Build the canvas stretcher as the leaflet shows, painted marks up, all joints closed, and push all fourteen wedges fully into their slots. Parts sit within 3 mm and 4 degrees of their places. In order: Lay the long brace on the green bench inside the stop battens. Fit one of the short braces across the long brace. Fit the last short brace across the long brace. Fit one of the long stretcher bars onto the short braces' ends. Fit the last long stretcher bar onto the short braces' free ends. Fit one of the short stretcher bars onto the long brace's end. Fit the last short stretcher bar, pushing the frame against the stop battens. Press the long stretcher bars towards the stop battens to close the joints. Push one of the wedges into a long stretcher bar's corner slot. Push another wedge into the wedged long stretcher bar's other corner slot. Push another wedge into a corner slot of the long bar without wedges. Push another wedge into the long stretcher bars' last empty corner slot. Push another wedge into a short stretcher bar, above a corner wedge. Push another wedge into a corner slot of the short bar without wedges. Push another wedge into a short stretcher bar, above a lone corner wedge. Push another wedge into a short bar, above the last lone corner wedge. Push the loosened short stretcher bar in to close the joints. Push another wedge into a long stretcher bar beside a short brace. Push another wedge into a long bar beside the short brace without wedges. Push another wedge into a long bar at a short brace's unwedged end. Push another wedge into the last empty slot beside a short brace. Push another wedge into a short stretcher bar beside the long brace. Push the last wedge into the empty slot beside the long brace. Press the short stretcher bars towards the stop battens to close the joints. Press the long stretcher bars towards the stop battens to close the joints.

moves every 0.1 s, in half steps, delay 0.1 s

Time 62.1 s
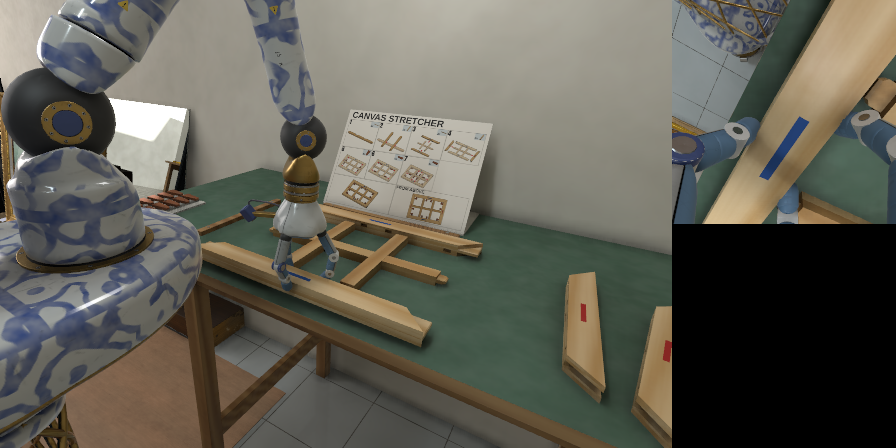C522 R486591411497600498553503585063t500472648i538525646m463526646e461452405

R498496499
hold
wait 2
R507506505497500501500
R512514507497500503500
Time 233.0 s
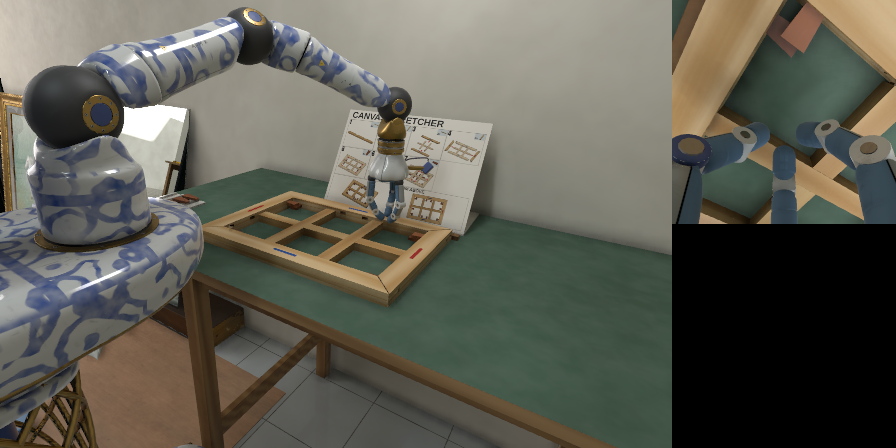C522 R527584475501600501471501404017t500479647i518509647m493504647e455488456

R395500533499402502500
R395500533499402502500
R395500533499400502500
R396500534499400502500
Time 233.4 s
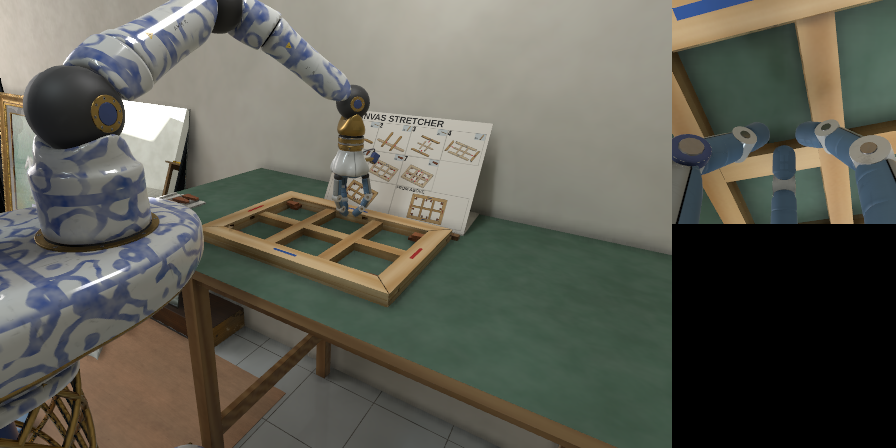C522 R504584482500600501543500410017t500479647i518509647m493504647e442476456

R396500534499402502500e449462493
R397502532499402502500
R397502532499402502500
R397502532500404500500
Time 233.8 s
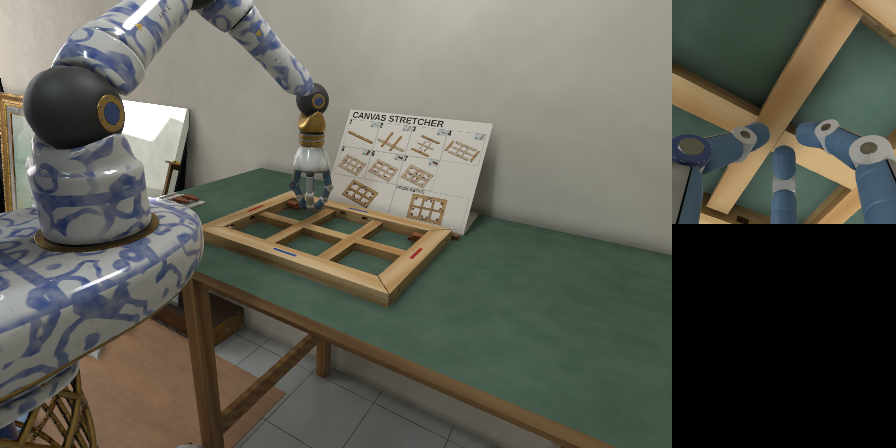C522 R485584487500600500589500454017t500479647i518509647m493504647e434469454

R396500534500402500500
R396500534499400502500
R397502532499402502500
R396502531499402502500
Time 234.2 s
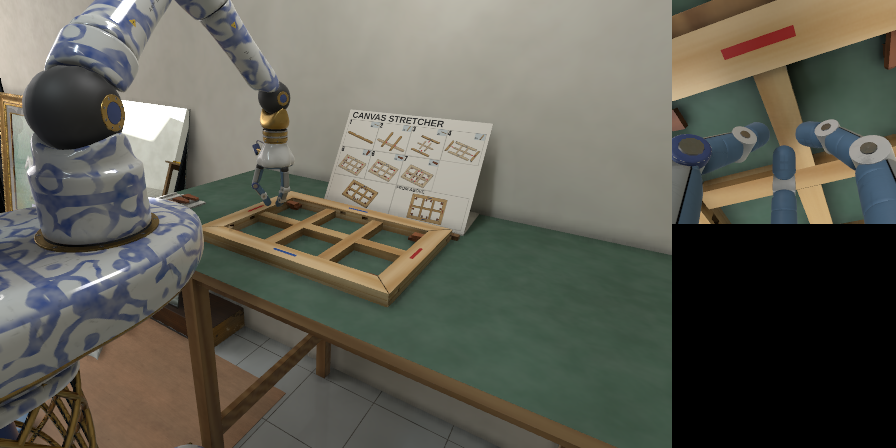C522 R459584495501600501593499536017t500479647i518509647m493504647e424462451

R397500532499404502500
R399502533499402502500
R396502534499402502500
R397502532499404502500
